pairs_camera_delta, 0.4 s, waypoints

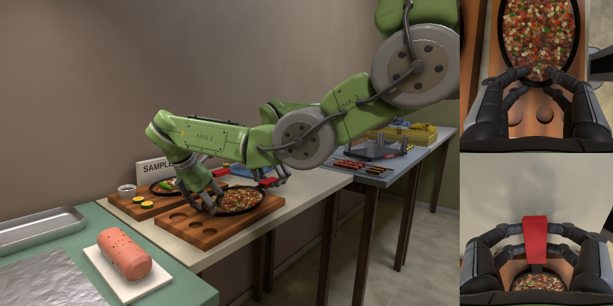R 140 113 993, -1 97 23, 76 15 -64, 28, tips 19 -23 130, 18 21 130, -18 21 130, -18 -23 130. L -57 142 768, 32 76 57, 76 16 -63, 24, tips 18 21 147, 18 -20 147, -18 -21 147, -18 20 146. Base. Camera 365, 1 -97 -23

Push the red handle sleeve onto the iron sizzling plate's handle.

R: position x=+10 y=-65 z=+3 rotation rx=-7.3 ry=-9.7 rz=+3.3 grip=+11 thumb thumb_x=+1 thumb_y=-6 thumb_z=+0 index index_x=+0 index_y=+7 index_z=+0 middle middle_x=+0 middle_y=+7 middle_z=+0 ring ring_x=+0 ring_y=-6 ring_z=+0 | L: position x=-6 y=-16 z=-14 rotation rx=+0.1 ry=+0.0 rz=+0.0 grip=+25 thumb thumb_x=+0 thumb_y=+11 thumb_z=+0 index index_x=+0 index_y=-13 index_z=+0 middle middle_x=+0 middle_y=-13 middle_z=+0 ring ring_x=+0 ring_y=+14 ring_z=+0 | base forward=+0 left=+0 turn_left=+0.0
